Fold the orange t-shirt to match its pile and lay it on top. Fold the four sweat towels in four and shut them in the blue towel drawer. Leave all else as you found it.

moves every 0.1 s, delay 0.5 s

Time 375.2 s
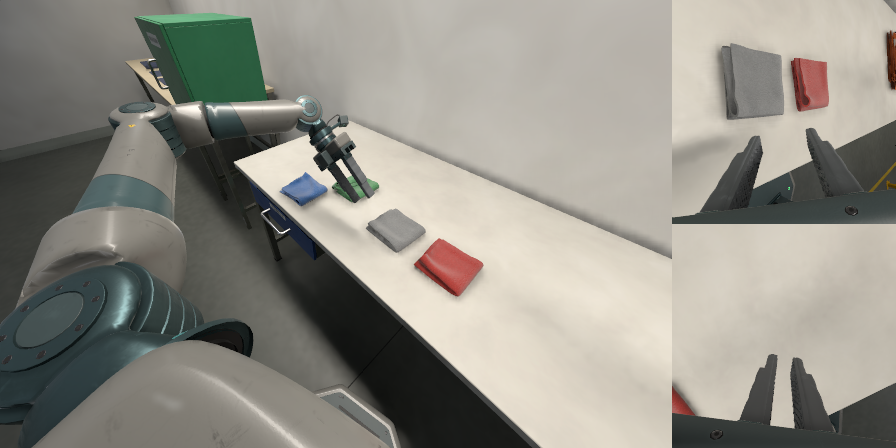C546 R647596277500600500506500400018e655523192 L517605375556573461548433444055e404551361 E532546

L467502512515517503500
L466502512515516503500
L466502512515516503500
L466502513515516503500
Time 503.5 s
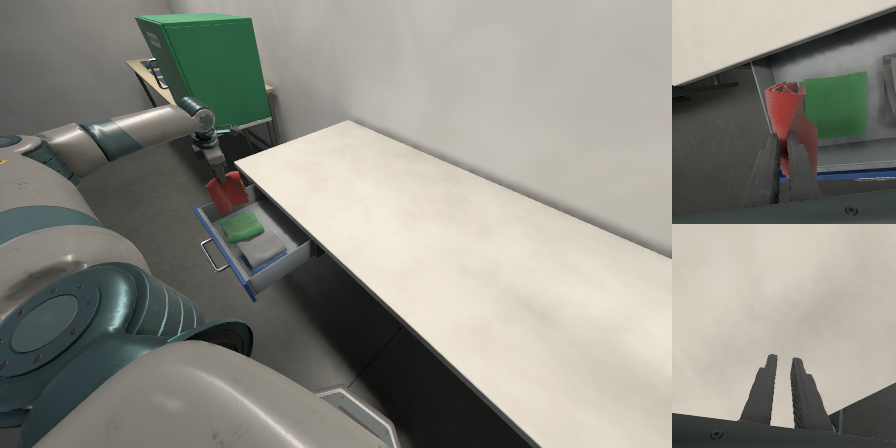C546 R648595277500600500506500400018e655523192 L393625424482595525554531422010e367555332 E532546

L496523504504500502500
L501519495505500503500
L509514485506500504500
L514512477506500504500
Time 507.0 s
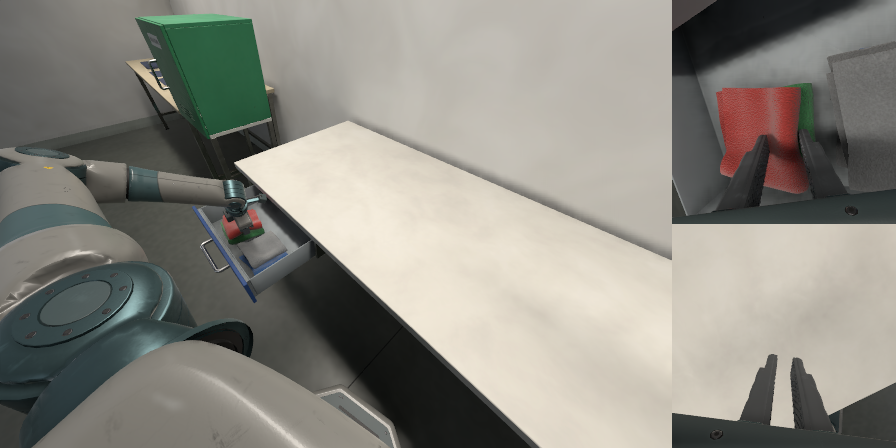C546 R648596277500600500506500400018e655524192 L407667403476591535552542425038e368560333 E532546

L501497498
L502492496
L505485493
L507476489
L508469487
L508465487
L506463488499501499500
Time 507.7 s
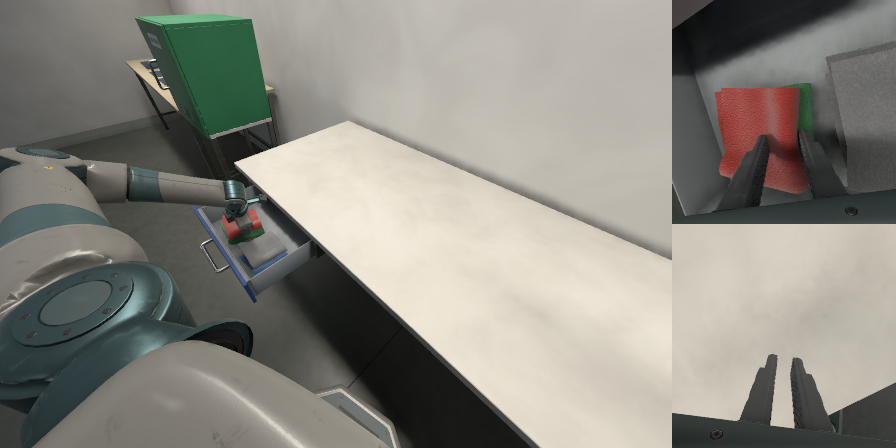C546 R648596277500600500506500400018e655524192 L407667403477591535551542425038e368560333 E532546

L505463489497502498500
L504462489495503497500
L503461489494503496500
L501461490493504496500
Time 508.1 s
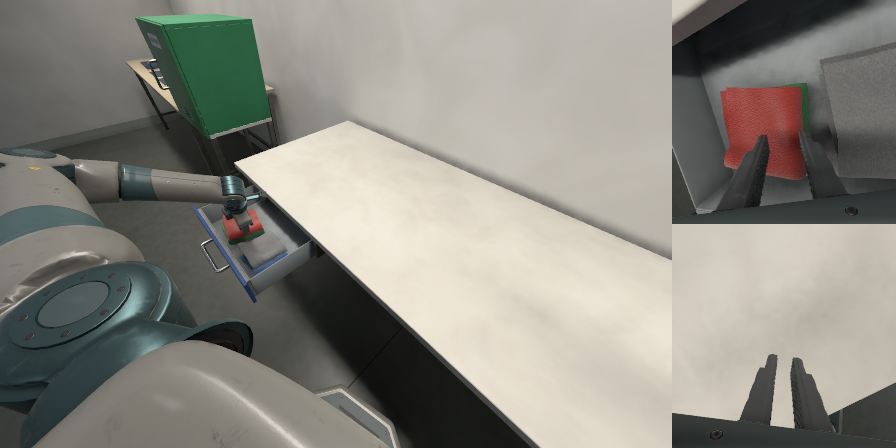C546 R648596277500600500506500400018e655524192 L409659400477591535551542425038e365559330 E532546

L500460491493504496500
L499463492493503496500
L499469493495503497500
L498478495496502498500
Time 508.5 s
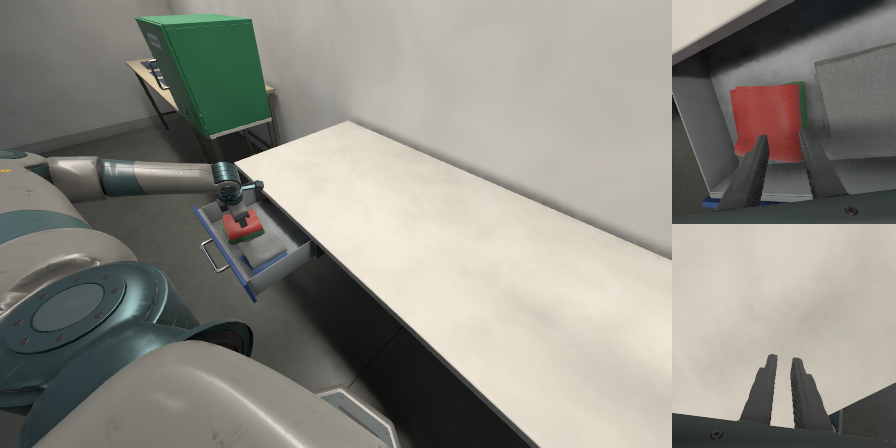C546 R648596277500600500506500400018e655524192 L411648397480593532551538422038e362557325 E532546

L499487497
hold
L500497499
hold
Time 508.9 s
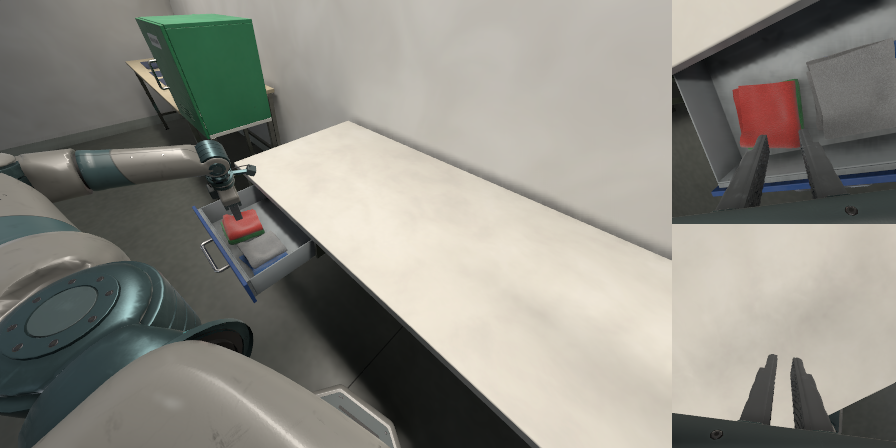C546 R648596277500600500506500400018e655524192 L411636394485595526549530418038e359556321 E532546

hold
L498498497500502500500
L495497495500504500500
L492495492500508499500
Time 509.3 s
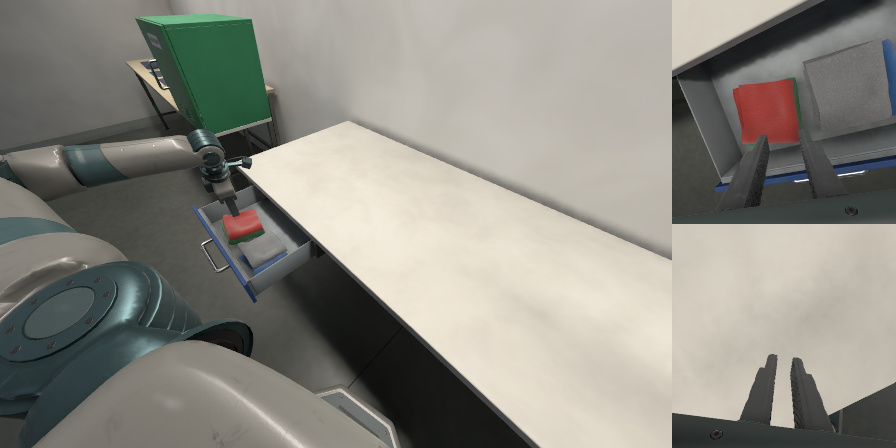C546 R648596277500600500506500400018e655524192 L411633394486596524548528417038e359555320 E532546

L490494490500510499500e491502482
L488493489499513499500e489503477
L488493488499515499500
L486494487499516499500
L486495486500516499500
L487495486500516499500
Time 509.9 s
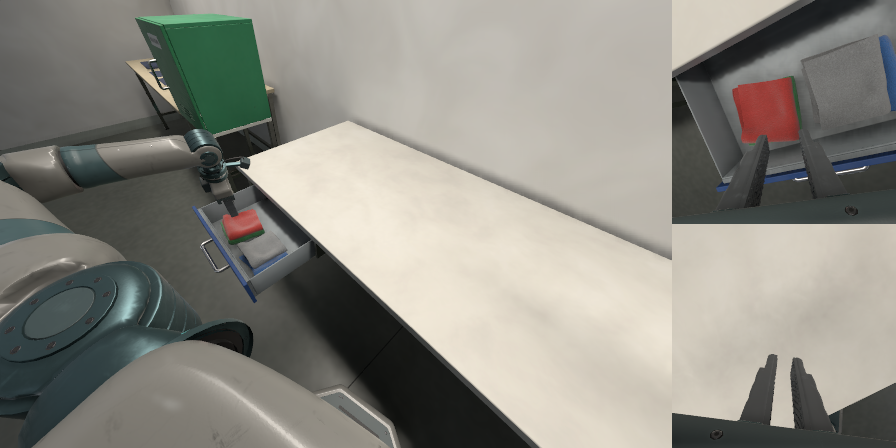C546 R648596277500600500506500400018e655524192 L409632392488596524544527415038e357555316 E532546

L487495486500516499500
L487496486499516499500
L487497487499516499500
L487498487499516499500
